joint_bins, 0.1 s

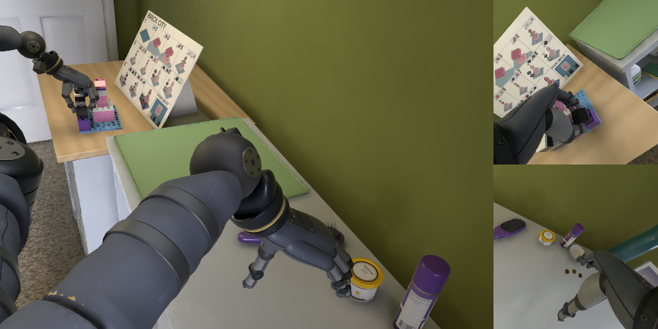R joints 67 109 -56 135 -107 73 -120, 370 -449 1050, 0 0 -100, 88 -48 0, 96, tips 15 -12 123, 21 106 124, 4 106 125, -13 107 122, -28 104 102. L joints 87 105 -107 109 95 -35 -19, 395 499 874, 1 1 -100, -96 29 0, 25, tips 15 -27 124, 24 -67 125, 7 -67 125, -10 -43 56, -22 -42 51. Torso joints 674. Base. Camera 54 -700 1492, 54 63 -56, 80 -60 9

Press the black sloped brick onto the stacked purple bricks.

128 128 128 128 128 128 128 255 128 128 128 128 128 128 128 128 128 128 128 128 128 128 128 128 128 128 128 128 128 128 27 128 128 128 128 128 128 128 128 128 128 128 128 128 128 128 128 128 128 128
